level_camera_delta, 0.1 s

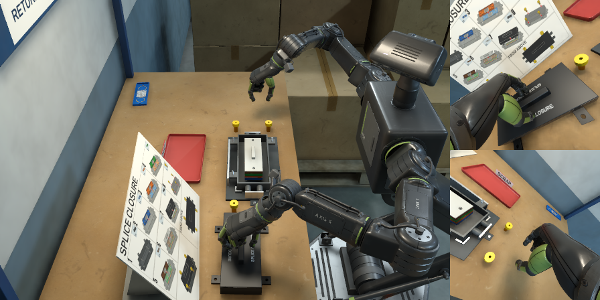R 107 887 1393, 0 100 0, -100 0 3, 23, tips 15 20 124, 15 73 126, 6 43 74, -10 40 66, -22 39 59. L 19 946 776, -1 100 0, 100 1 -3, 44, tips 15 -17 125, 23 -76 126, 6 -76 125, -10 -41 60, -22 -40 53. Base. Camera 996, -2 63 78, 100 2 0

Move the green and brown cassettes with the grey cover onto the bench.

R500500500500500500501t500499500i500500500m500501499r500500499l500500500 L500501500500500500516t500508500i500492500m500492500r500499502l501500505 B500500500
